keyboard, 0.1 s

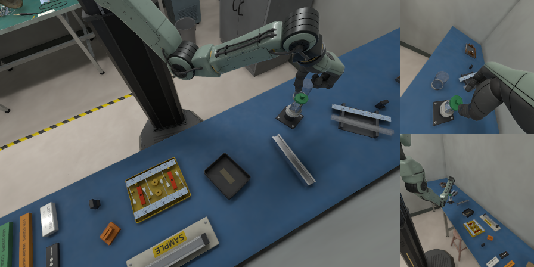R 317 493 429, 2 100 1, 98 -2 17, 23, tips 19 27 149, 20 86 150, 8 52 89, -14 49 79. Camera 689, -8 88 47, 100 9 0

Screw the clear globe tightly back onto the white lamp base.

> z4 thumb 0 -4 1 index 1 5 1 middle 0 0 5
